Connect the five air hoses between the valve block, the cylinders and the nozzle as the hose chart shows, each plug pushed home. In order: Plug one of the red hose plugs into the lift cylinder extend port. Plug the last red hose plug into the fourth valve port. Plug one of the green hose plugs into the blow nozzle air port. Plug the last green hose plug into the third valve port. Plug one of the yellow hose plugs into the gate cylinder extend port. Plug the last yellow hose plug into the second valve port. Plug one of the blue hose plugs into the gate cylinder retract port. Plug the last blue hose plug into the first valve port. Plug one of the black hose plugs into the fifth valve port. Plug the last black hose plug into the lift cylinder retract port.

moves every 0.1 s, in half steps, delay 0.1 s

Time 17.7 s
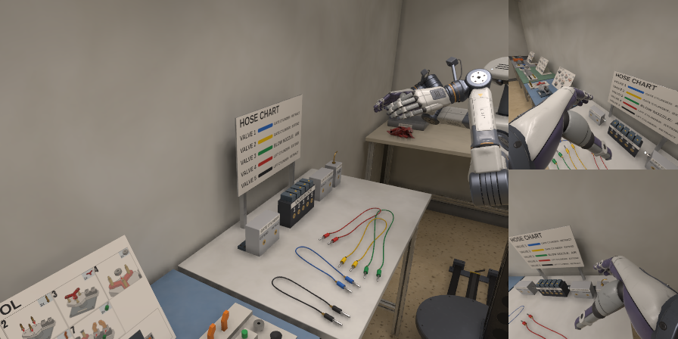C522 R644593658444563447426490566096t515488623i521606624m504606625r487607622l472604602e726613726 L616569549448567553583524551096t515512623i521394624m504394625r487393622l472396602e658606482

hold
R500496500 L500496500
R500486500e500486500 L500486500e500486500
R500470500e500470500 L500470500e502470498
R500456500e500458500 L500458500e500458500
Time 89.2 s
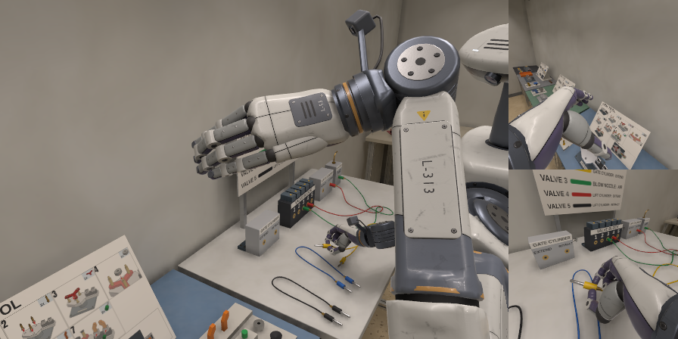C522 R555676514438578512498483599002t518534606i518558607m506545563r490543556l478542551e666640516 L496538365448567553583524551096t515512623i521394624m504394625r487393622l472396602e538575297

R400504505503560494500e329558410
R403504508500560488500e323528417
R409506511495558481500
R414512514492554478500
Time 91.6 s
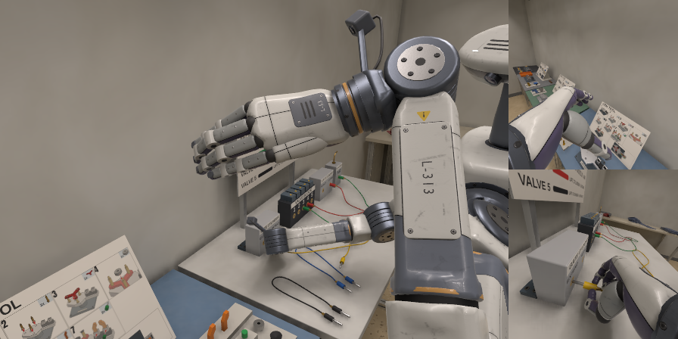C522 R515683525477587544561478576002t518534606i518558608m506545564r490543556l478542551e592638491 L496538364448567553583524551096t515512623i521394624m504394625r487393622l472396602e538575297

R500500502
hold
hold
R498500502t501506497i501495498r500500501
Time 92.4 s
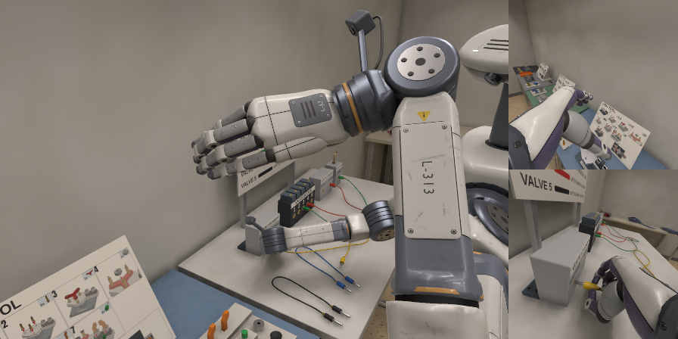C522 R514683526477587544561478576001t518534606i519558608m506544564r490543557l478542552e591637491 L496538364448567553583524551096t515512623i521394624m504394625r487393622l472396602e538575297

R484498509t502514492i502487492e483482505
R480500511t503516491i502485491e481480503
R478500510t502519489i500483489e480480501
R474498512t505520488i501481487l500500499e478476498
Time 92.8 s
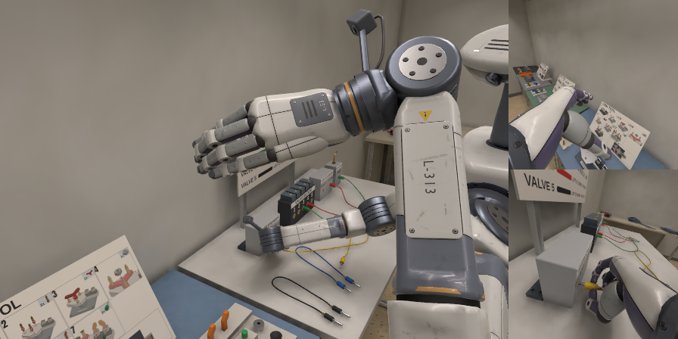C522 R512683527477587544561477576001t516535605i521558608m506545563r490543556l478542551e588634493 L496538364448567553583524551096t515512623i521394624m504394625r487393622l472396602e538575297

R473498514t506522487i503479486e474474496
R469498517t506521487e472472495
R470500519e473472493
R478500512e483480493
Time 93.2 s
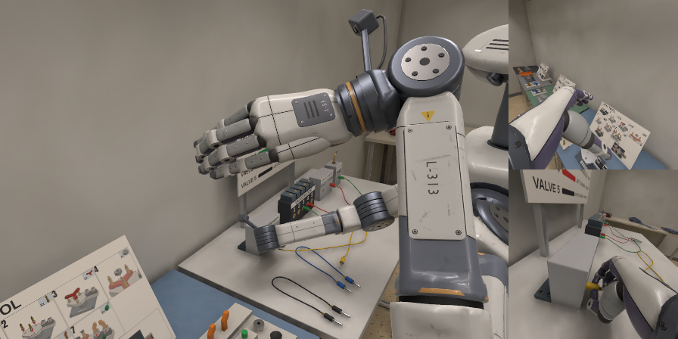C522 R508683529477587544561477576000t514536605i518558607m506545563r490543556l478542551e584630492 L497538364448567553583524551096t515512623i521394624m504394625r487393622l472396602e538575297

hold
hold
hold
R495498503e504498513
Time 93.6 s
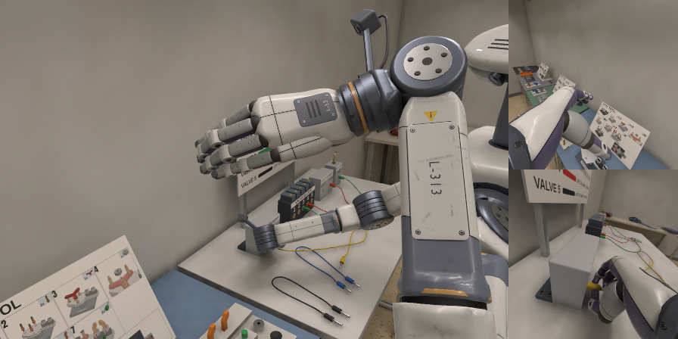C522 R508683529477587544561478576000t513537605i518558608m506545563r490543556l478542551e583628492 L497538364448567553583524551096t515512623i521394624m504394625r487393622l472396602e538575297

R505498497e514504523
R505500495e509502516
hold
Rt504517490i503482489m500500499r499501499
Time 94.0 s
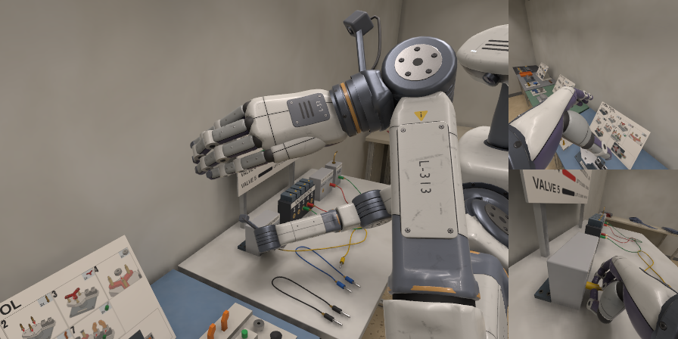C522 R509683529476587544561478576000t515536605i519558608m506545563r490543556l478542551e585629495 L496538365448567553583524551096t515512623i521394624m504394625r487393622l472396602e538575297

Ri503483489
R500500498t504519488i503481487
Ri503481487
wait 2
R500500500
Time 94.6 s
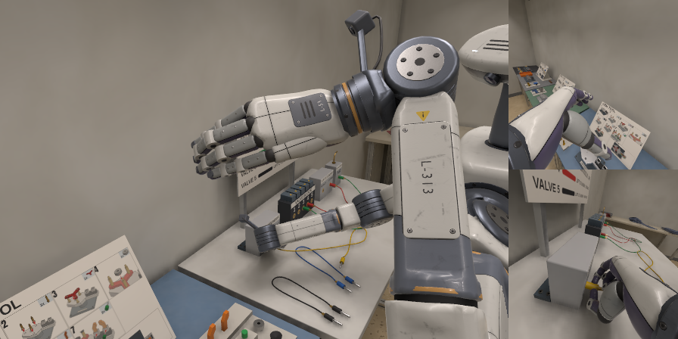C522 R509683529477587544561478576000t515536606i519558608m506545562r489544555l478542550e584629495 L496538365448567553583524551096t515512623i521394624m504394625r487393622l472396602e538575297

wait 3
Rt504518489
R500500498t502509495i501490495
Rt500499500i500499500
Rt500498500i500502500
Rt500496500i500504500
Rt501494501i500506499m500499503r500498502l501499502
Rt502495501i499505499m500498507r500499504l500499503
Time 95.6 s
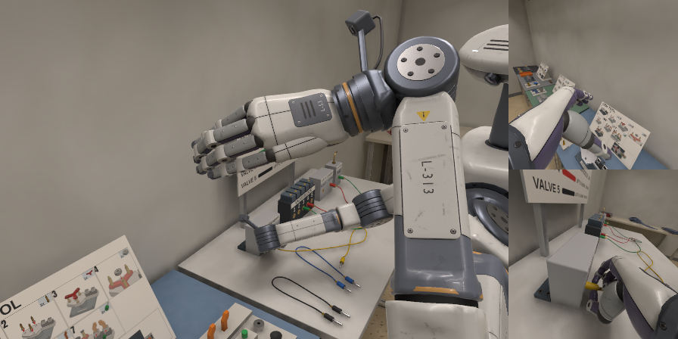C522 R509683529477587544561478576004t515533606i519561609m506545562r489544555l478542550e584629495 L496538364448567553583524551096t515512623i521394624m504394625r487393622l472396602e538575297

R498500500t502498500i499503499m500498508r501497507l501498506
Ri499500500m500499507r500499504l501498504
Rt501501500m500501505r500497504l501498503
R500498500r500499503l501499503
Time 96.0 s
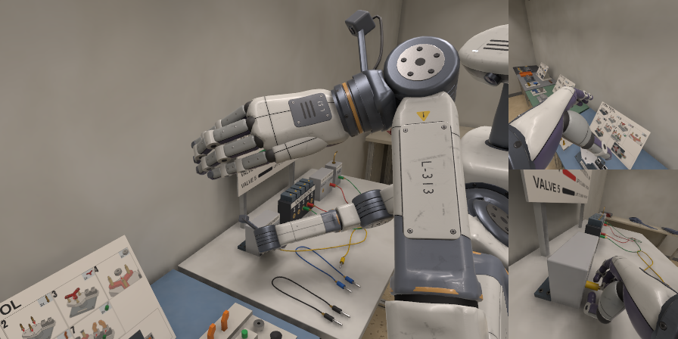C522 R508683529477587544561478576010t517529606i518565607m506543570r490541562l478539556e584629494 L496538364448567553583524551096t515512623i521394624m504394625r487393622l472396602e538575297

R502482498m500501502r500500502l501500502e505494517
R509460495r500500502
R517444493502490502500r500500502l500501501
R524440488503474509500r500500502
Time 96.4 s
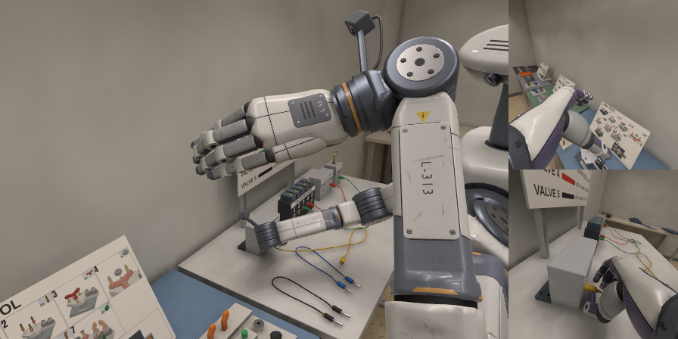C522 R509679528476587544561478576009t517530606i517565608m507544574r490540564l479539558e585628498 L496538364448567553583524551096t515512623i521394624m504394625r487393622l472396602e538575297

R535444486504462513500l500500501
R554462481507454517500
R571482478508448522500e628514585
R588498485505442521500e649498590
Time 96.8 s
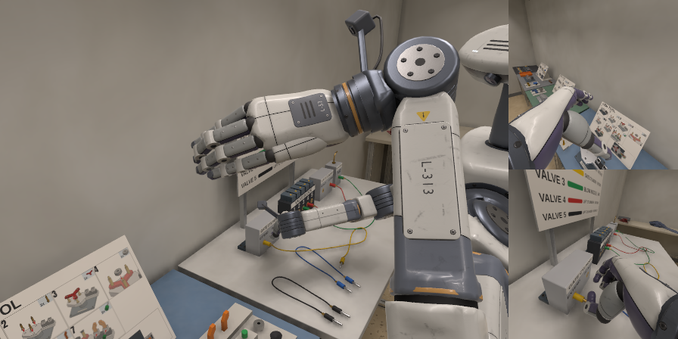C522 R516667525458582539542479589009t517530606i517565608m507544574r490540566l479539559e602632513 L496538364448567553583524551096t515512623i521394624m504394625r487393622l472396602e538575297

R594508494500438514500e659476588
R599514501495436507500e667452581
R598514507491436503500e664428571
R598514509490434498500e658406560
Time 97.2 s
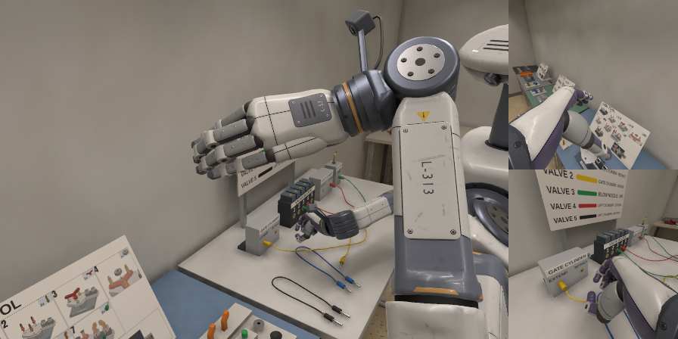C522 R534668522437576515502482598009t517530606i518565608m507544574r490540566l479539559e635628531 L496538365448567553583524551096t515512623i521394624m504394625r487393622l472396602e538575297

R598516511490432496500e647392543
R594518510491434494500e627392526
R593520512491434492500e605396512
R587524511491434490500
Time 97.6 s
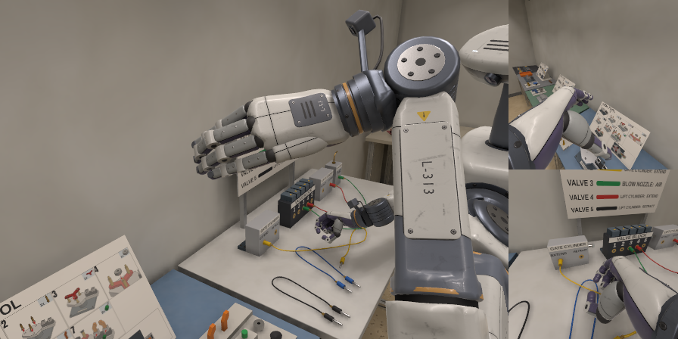C522 R554671522440578481456488589009t517530606i518565608m507544574r490540566l479539559e665607541 L496538365448567553583524551096t515512623i521394624m504394625r487393622l472396602e538575297

R579528512492436486500
R557540510492444488500
R535546510493452495500
R515546507494464497500
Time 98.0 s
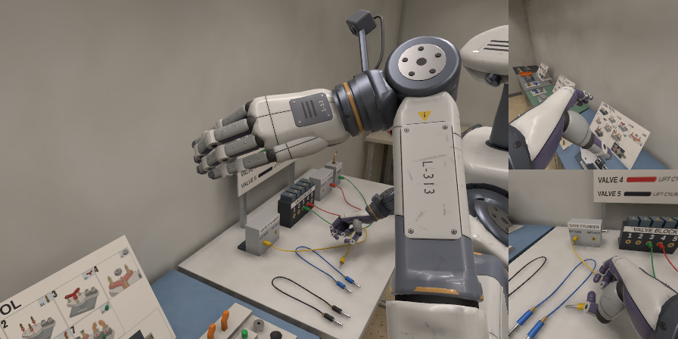C522 R571677523461580454421497561009t517530606i518565608m507544574r490540566l479539559e676593541 L496538364448567553583524551096t515512623i521394624m504394625r487393622l472396602e538575297

R504536503496478497500
R500522502
hold
R502500500
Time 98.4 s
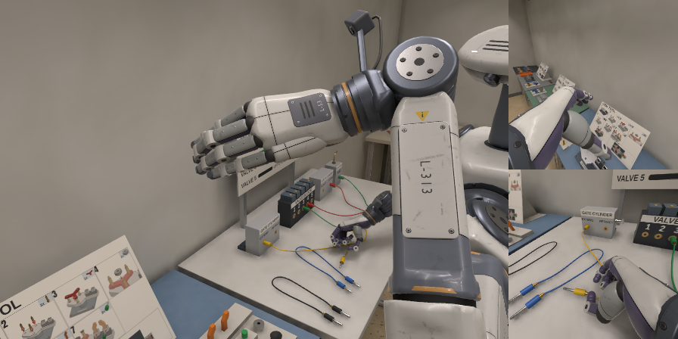C522 R574685523472579445411500546009t517530606i518565608m507544574r490540566l479539559e671595543 L496538365448567553583524551096t515512623i521394624m504394625r487393622l472396602e538575297

hold
R500502498502500498500
R494508485511498494500
R489514472520496491500
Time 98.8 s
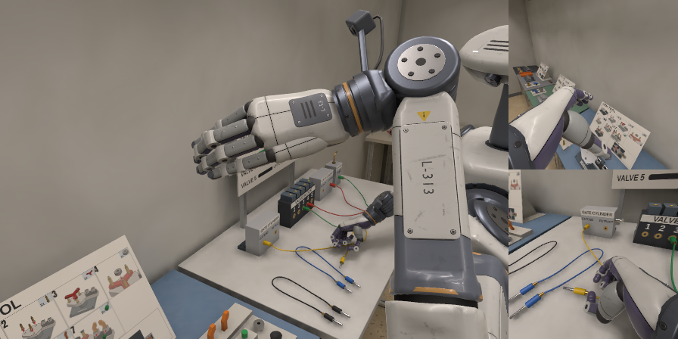C522 R574685523472579446411500546009t517530606i518565608m507544574r490540566l479539559e671594543 L496538364448567553583524551096t515512623i521394624m504394625r487393622l472396602e538575297

R487520469524496490500
R492528474524498488500
R496526485
R501522496505500497500t500505500i501495500
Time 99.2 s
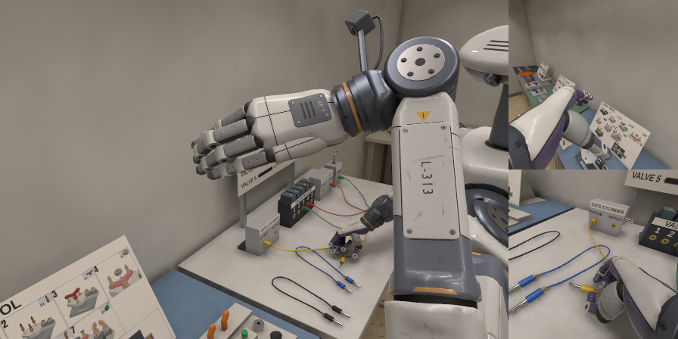C522 R572690518480589459410500544009t517530606i518565608m507544574r490540566l479539559e663593545 L496538364448567553583524551096t515512623i521394624m504394625r487393622l472396602e538575297

R502516502
R500508500i501495500
Ri500495500
Rt500498499i500498499r500500499
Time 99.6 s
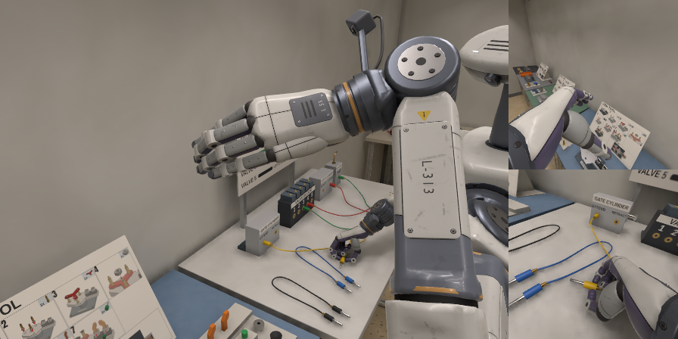C522 R572693518481590461410500544003t518534606i518560608m507544574r490540566l479539559e662595545 L496538364448567553583524551096t515512623i521394624m504394625r487393622l472396602e538575297

Rt500502498i500496497m500500498r500501498l500501498
Rt501506497i502493496m500500497r500500497l501500497
Rt501508497m500500497r500500497l501500497
Rt500508497i501492497m500500497r500500497l501500497
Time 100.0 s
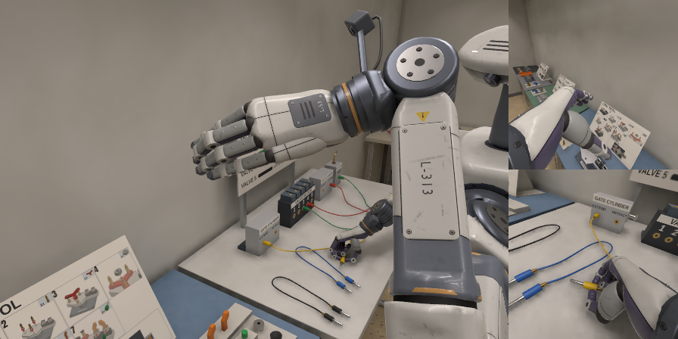C522 R572693518481590461410500544002t518534605i519558606m507544572r490540564l479539558e662595545 L496538364448567553583524551096t515512623i521394624m504394625r487393622l472396602e538575297

R500498500t500508497m500500497r500500497
R500480500500502500500m500500497r500500497l500500498
R500458500500506502500t500507497i501493497m500500497r500500497l500500498
R503444505499524508500t501504498i501496498m500500497l500500498e535476496
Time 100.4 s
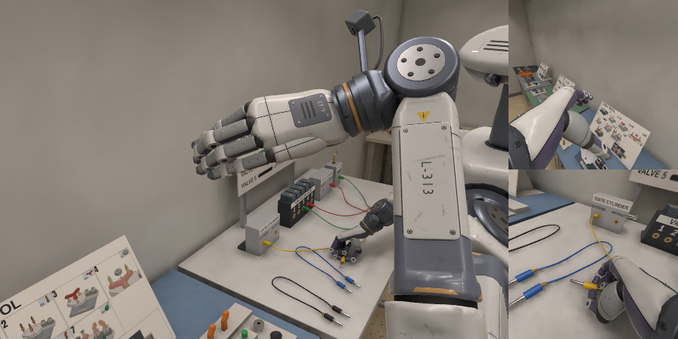C522 R572691518481590461410500544001t518534606i518558607m507544568r490540561l479539555e662594545 L496538364448567553583524551096t515512623i521394624m504394625r487393622l472396602e538575297

R504442511497542516500t501503499i501497499m500500497r500501497l500501498
R503452527496550524500i501496499m500500497
R501466543497552530500t500504498i501495498m500501498l500501499
R496480556499552528500t500506498i501494497m500501498r500501499l500501499
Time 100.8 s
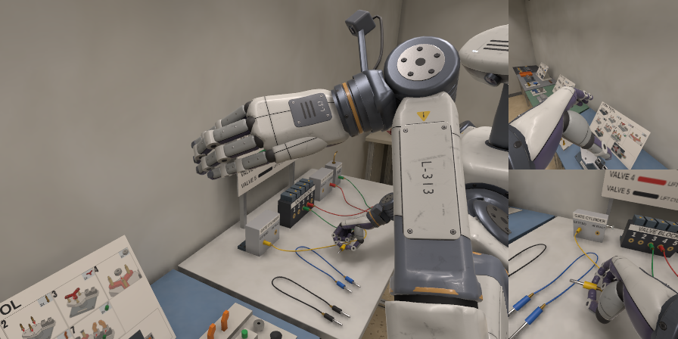C522 R572680521462586467425492566002t518534606i519558608m507544564r490541557l479540552e671592543 L496538364448567553583524551096t515512623i521394624m504394625r487393622l472396602e538575297

R493488562502554525500t500507497i501493496
R492492568504556515500i501492496r499501499l500501499
R492496572505558507500t501508496i501491495r499501499e469524505
R489498575506560503500r500502499e456524509
